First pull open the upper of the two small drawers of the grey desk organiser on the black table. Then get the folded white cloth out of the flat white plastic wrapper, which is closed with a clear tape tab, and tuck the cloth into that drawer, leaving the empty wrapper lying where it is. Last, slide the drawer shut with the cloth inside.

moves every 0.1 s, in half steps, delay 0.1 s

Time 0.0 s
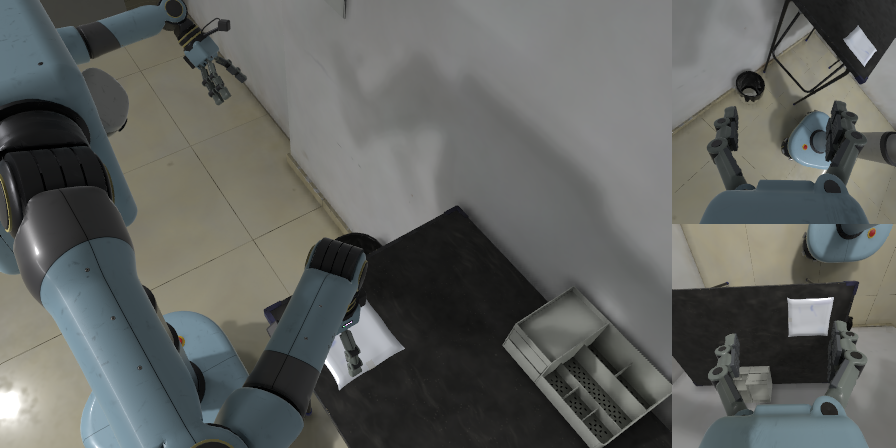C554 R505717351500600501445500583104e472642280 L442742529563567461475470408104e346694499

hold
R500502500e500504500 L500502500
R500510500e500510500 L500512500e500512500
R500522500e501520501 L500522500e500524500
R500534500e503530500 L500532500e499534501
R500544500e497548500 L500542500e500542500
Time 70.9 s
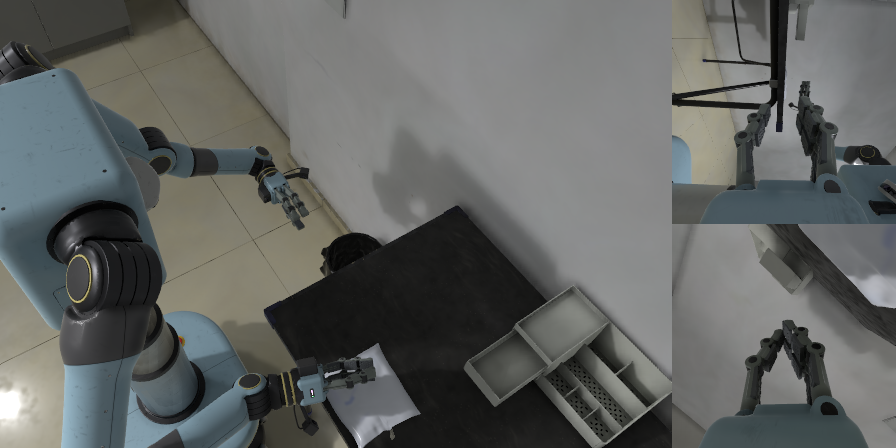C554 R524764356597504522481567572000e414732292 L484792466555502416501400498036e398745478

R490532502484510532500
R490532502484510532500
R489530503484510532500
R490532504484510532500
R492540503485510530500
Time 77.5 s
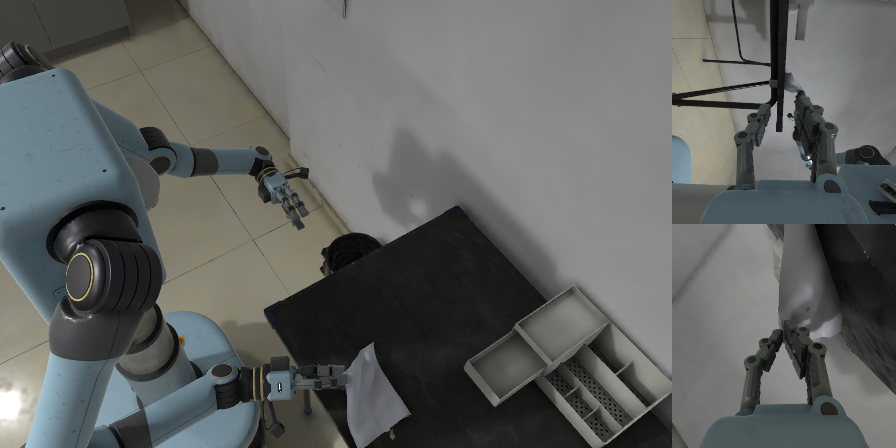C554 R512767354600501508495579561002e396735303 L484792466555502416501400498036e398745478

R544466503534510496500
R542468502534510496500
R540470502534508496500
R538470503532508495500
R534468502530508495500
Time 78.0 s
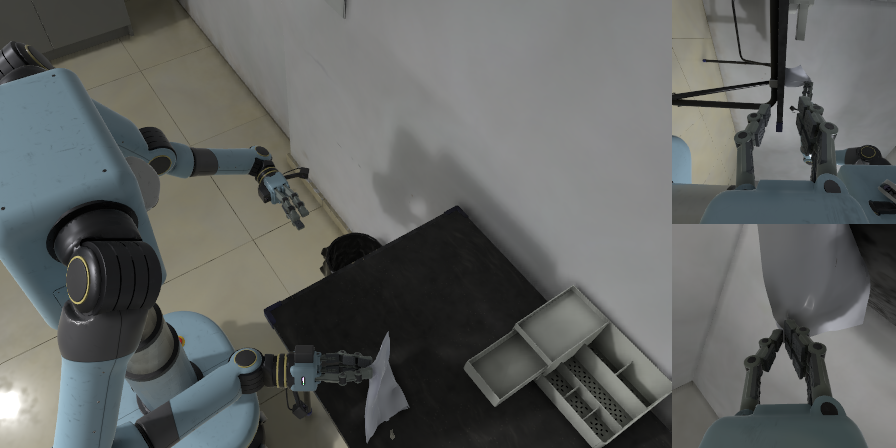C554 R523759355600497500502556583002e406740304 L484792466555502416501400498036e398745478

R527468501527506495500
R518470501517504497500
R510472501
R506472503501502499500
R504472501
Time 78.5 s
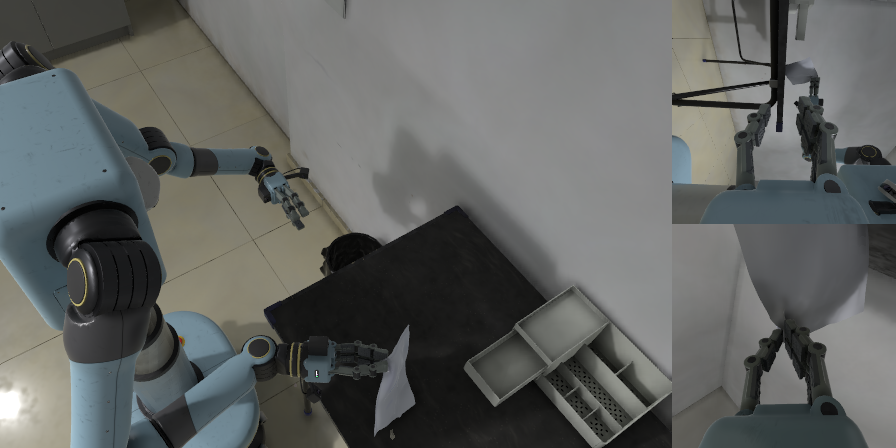C554 R529751355600495495507542590002e412742305 L484792466555502416501400498036e398745478

R504470501499502499500
R501468501
R500468500501502499500
R500468500501502499500
R501468501
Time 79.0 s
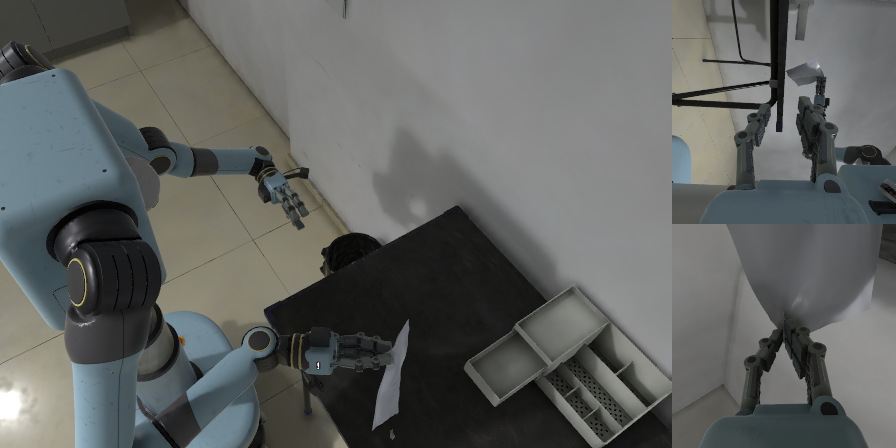C554 R529743356600494493509542590002e415741303 L484792466555502416501400498036e398745478

R501470501499502499500
R499468501
R499468501
R500470500501502499500
R500472500
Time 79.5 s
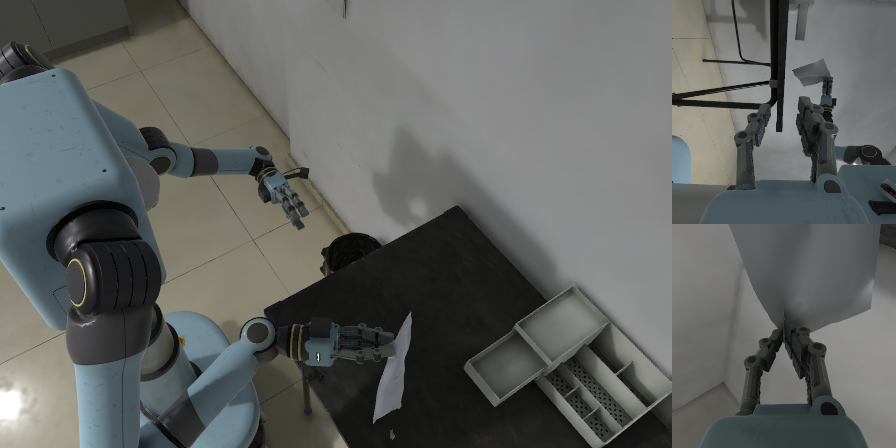C554 R530734356599493492510543590002e418740301 L484792466555502416501400498036e398745478

R501482501
hold
hold
hold
hold
hold
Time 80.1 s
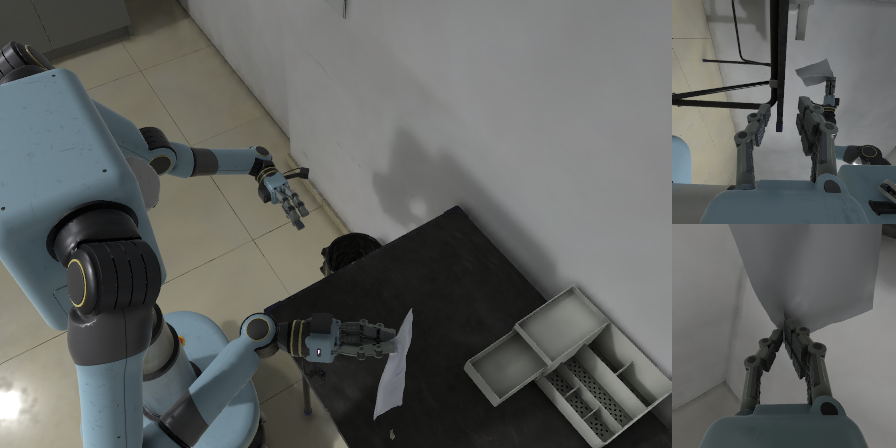C554 R530731356599493492511542590002e420740301 L484792466555502416501400498036e398745478

hold
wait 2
R513500532510502510500
R530502564522504518500
R536500581527502521500
R535500583527500521500
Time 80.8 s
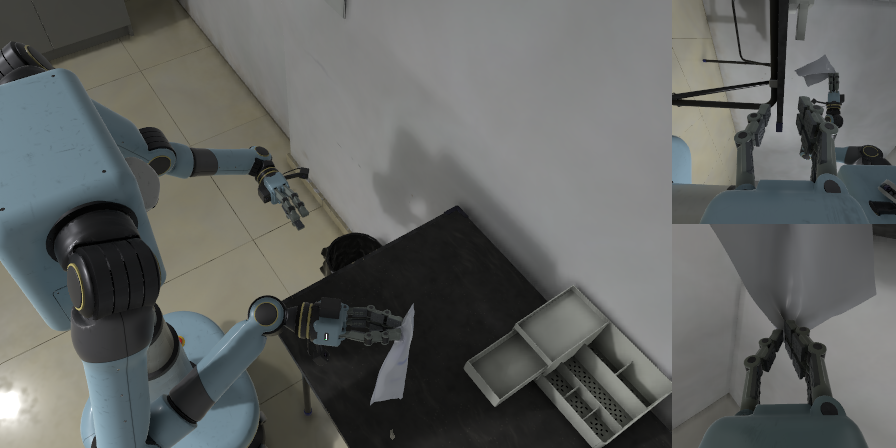C554 R535732367599504489509531595002e420752322 L484792466555502416501400498036e398745478

R534502580529500522500
R536502581527500523500
R533502576525502523500
R528504566522504526500
R524504553519504529500
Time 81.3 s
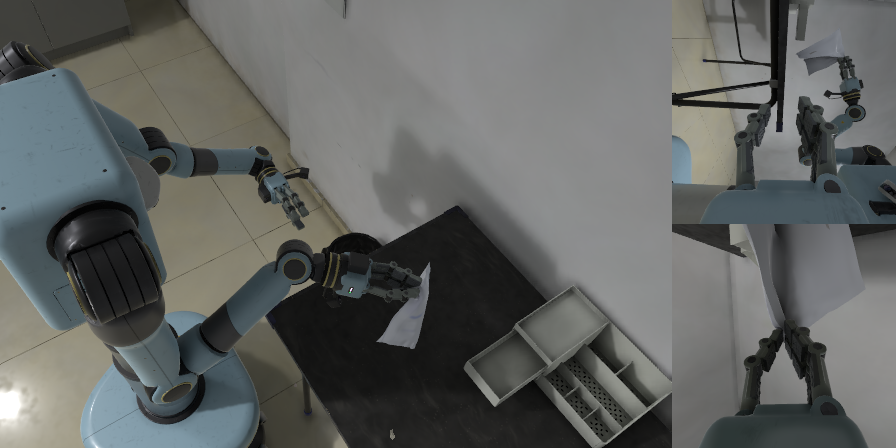C554 R543732386596525490507512599002e427757352 L484792466555502416501400498036e398745478

R521504545518504531500
R518504542516506532500
R518504542513506532500
R518504542513506532500
R518504542515506531500
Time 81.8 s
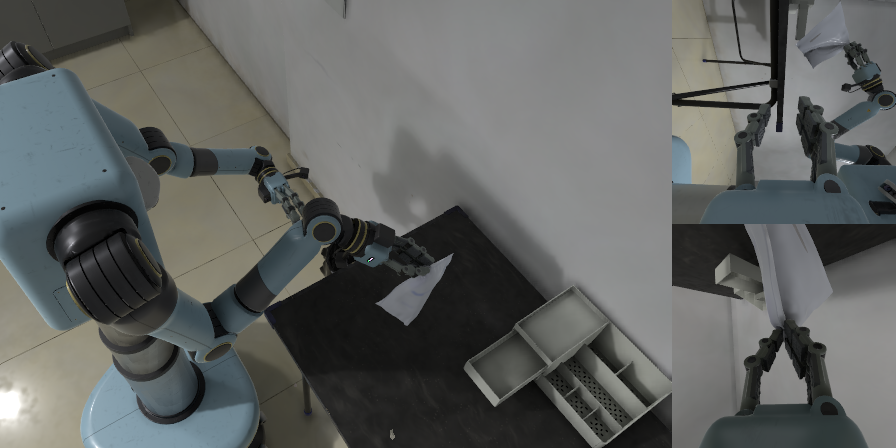C554 R549734398584553491511500599002e444754370 L484792466555502416501400498036e398745478

R517502541515506531500
R514502535512506528500
R509500520507502515500
R503498506503500506500
hold
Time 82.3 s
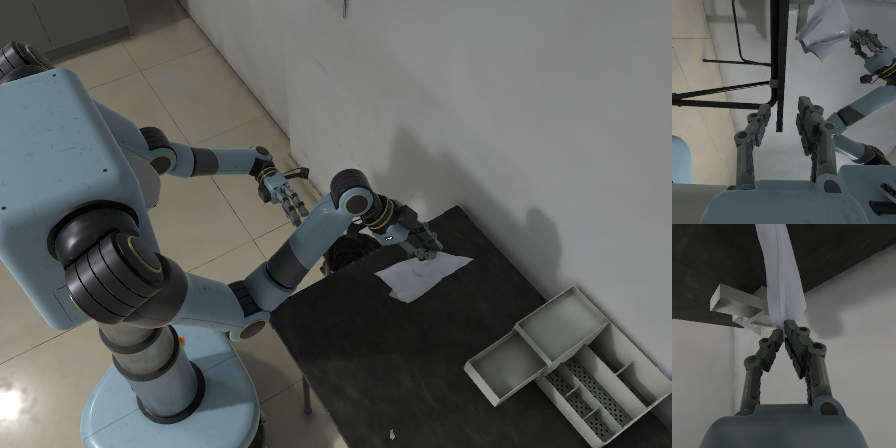C554 R552735407570571494516493598002e460746378 L484792466555502416501400498036e398745478

hold
R500500500
hold
hold
hold
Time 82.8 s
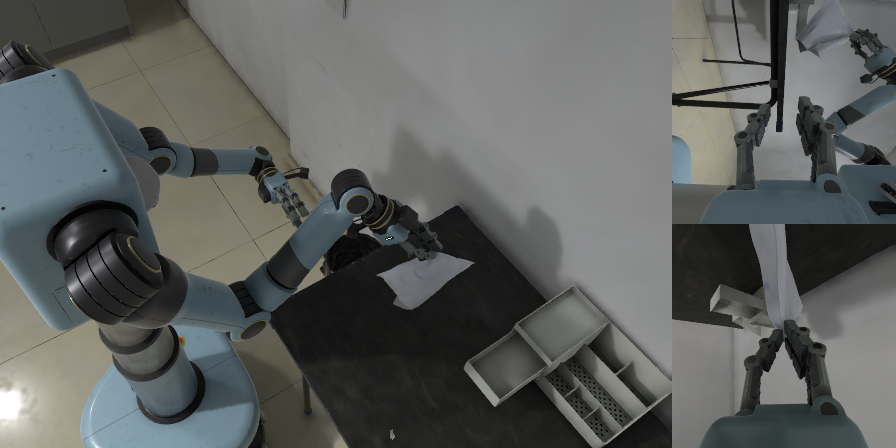C554 R552735407570571494516493598002e460746378 L484792466555502416501400498036e398745478

hold
hold
hold
hold
hold
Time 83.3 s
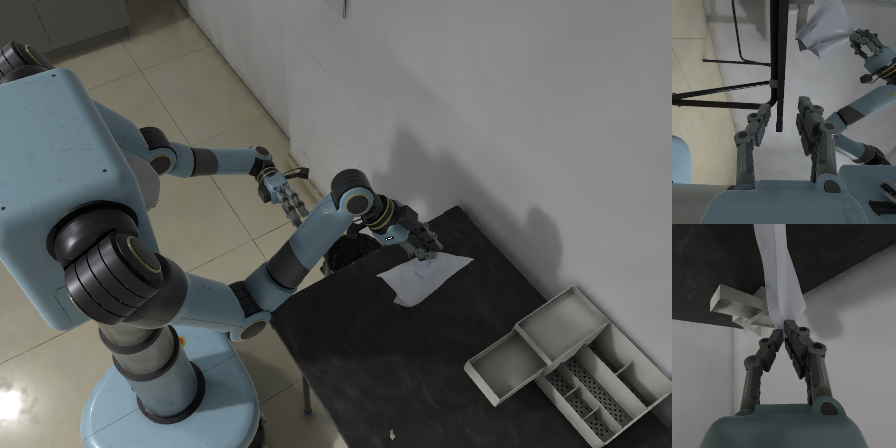C554 R552735407570571494516493598002e460746378 L484792466555502416501400498036e398745478

hold
hold
hold
hold
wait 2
R500412500
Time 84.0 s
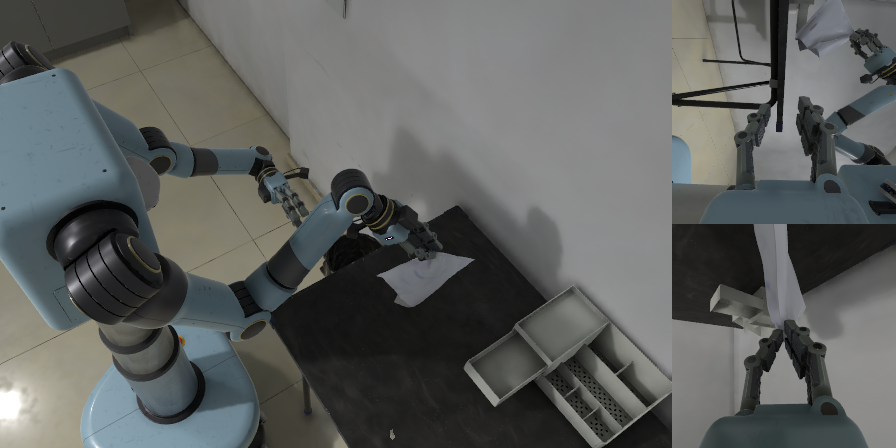C554 R552735407570571494516493598002e460746378 L484792466555502416501400498036e398745478

R500354500
R499460501
R500592500
R500528497
R497408500
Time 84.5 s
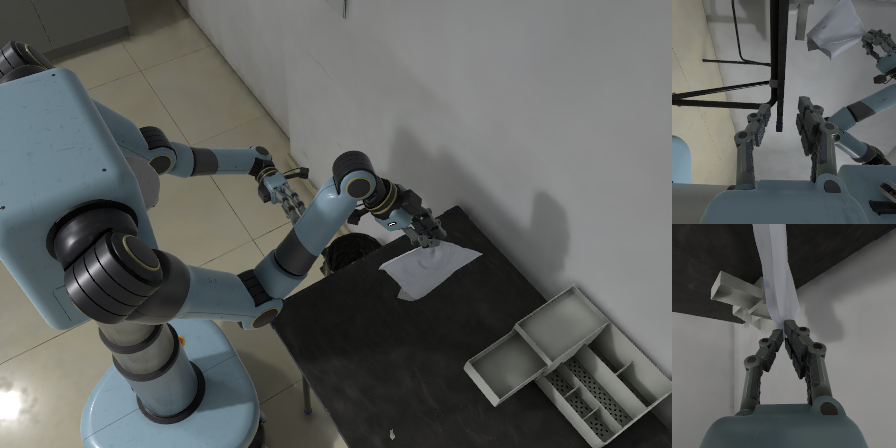C554 R553728407570571493516493598002e464744381 L484792466555502416501400498036e398745478

R496472502
R500592500
R501530496
R499408499501500499500
R494470503
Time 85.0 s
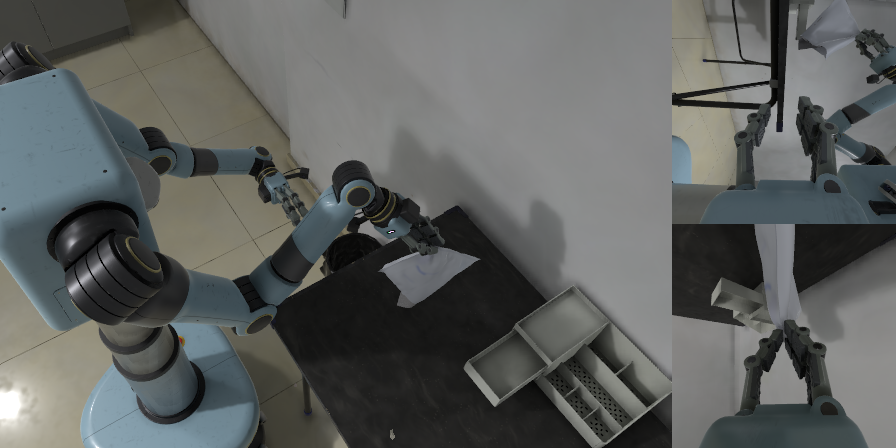C554 R553726406571570493516493599002e464744381 L484792466555502416501400498036e398745478

R499598501
R501590496
R497510497
R496480502
hold
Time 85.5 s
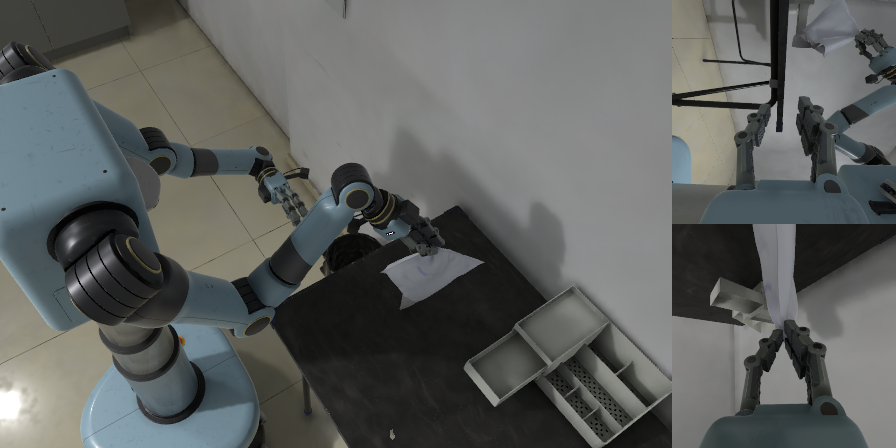C554 R552729406571570494516492598002e462745380 L484792466555502416501400498036e398745478

hold
hold
hold
hold
hold
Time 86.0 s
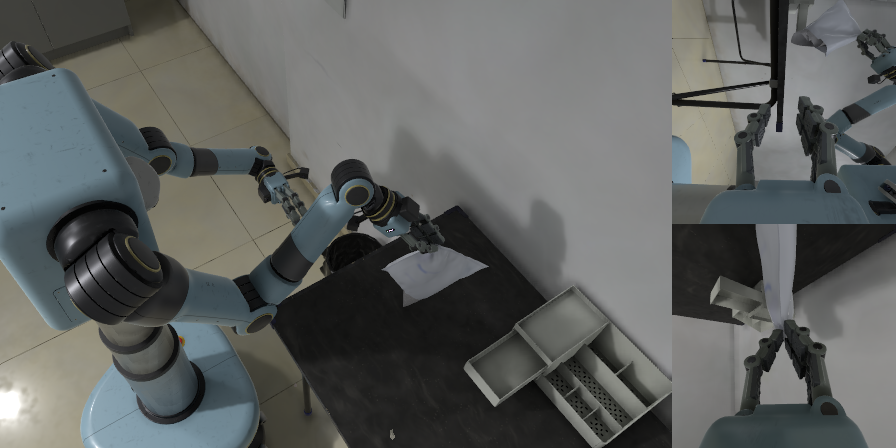C554 R552728407571571494516493598002e463744381 L484792466555502416501400498036e398745478

hold
hold
hold
hold
hold
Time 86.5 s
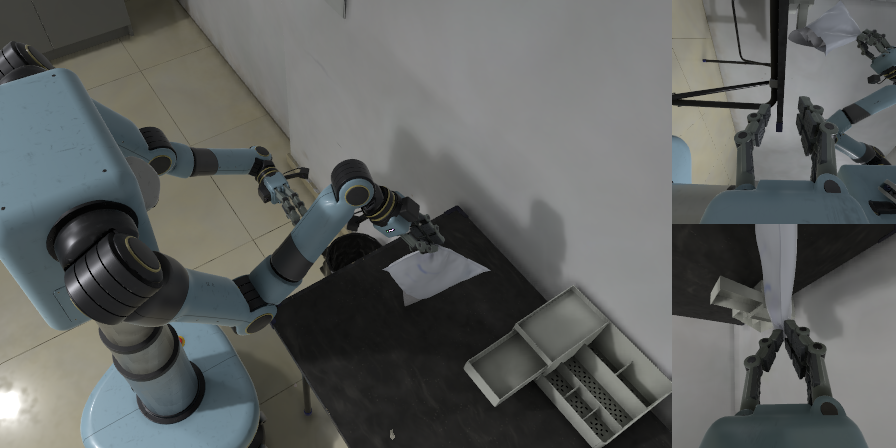C554 R552728407571571494516493598002e463744381 L484792466555502416501400498036e398745478

hold
hold
hold
hold
hold
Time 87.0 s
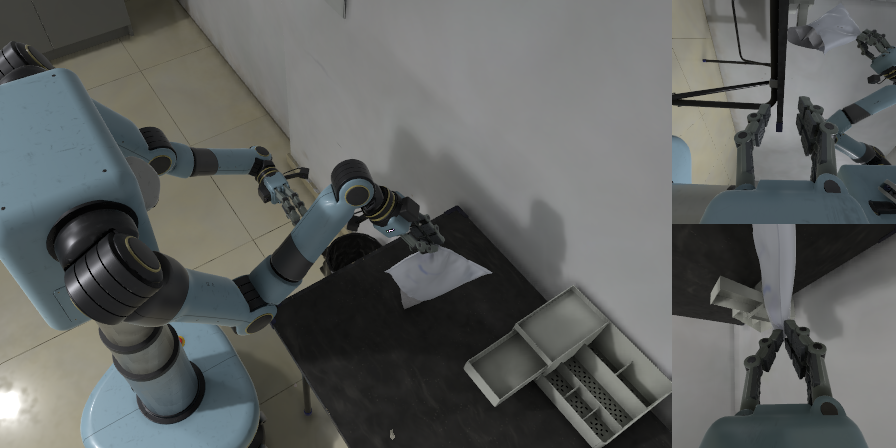C554 R552728407570571494516493598002e463744381 L484792466555502416501400498036e398745478

hold
hold
hold
hold
hold
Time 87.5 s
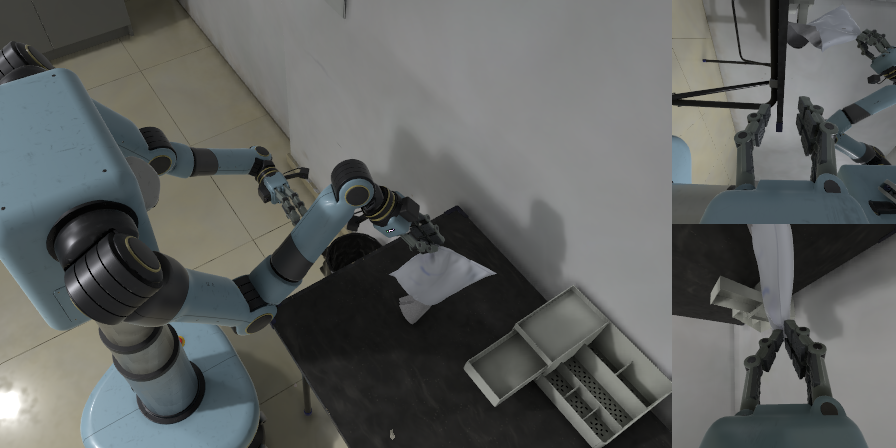C554 R552728407571571494516493598002e463744381 L484792466555502416501400498036e398745478

hold
hold
hold
hold
hold
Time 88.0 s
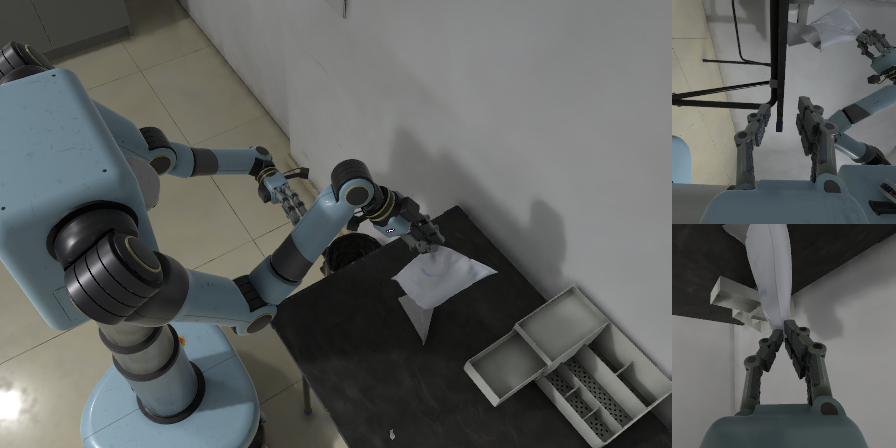C554 R552728407571571494516493598002e463744381 L484792466555502416501400498036e398745478

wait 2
R500496500
R506478503498498496500
R514460505497498494500
R519450507496498493500
R519450507496496493500
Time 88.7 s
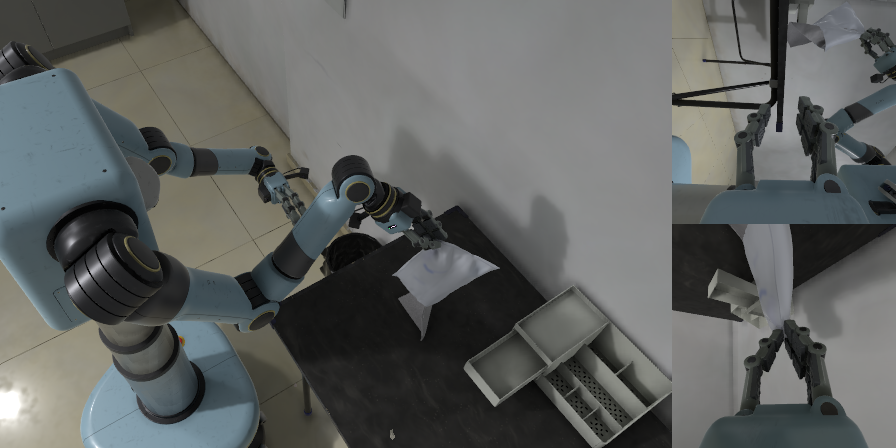C554 R554724407572569494515493599002e465743382 L484792466555502416501400498036e398745478

R519452507497496492500
R517456505497498492500
R510474504497498494500
R501490501
hold
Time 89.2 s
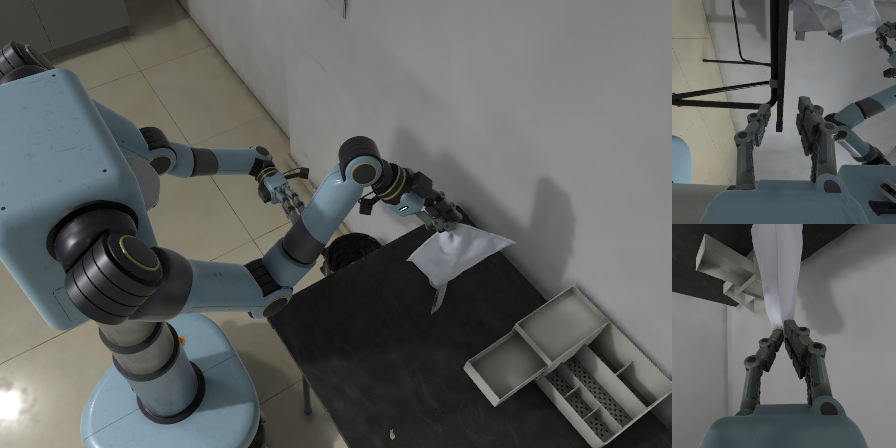C554 R558713409576564493512496599002e470738386 L484792466555502416501400498036e398745478

hold
hold
hold
hold
hold
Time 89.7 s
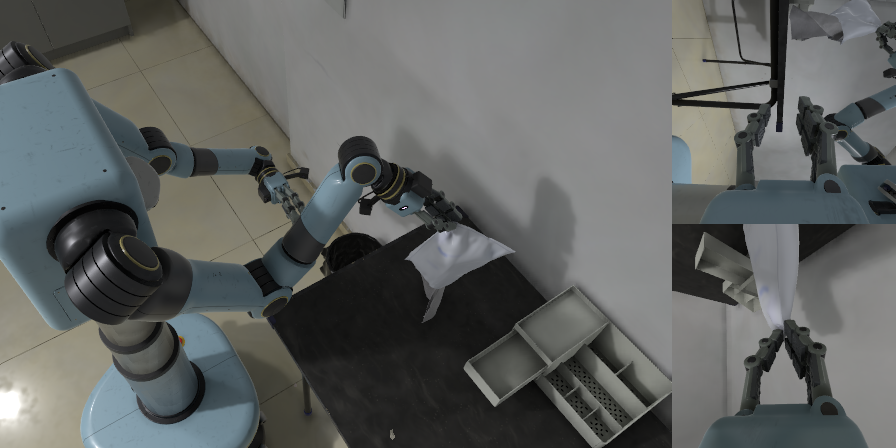C554 R558713409577564493512496599002e470738386 L484792466555502416501400498036e398745478

hold
hold
hold
hold
hold
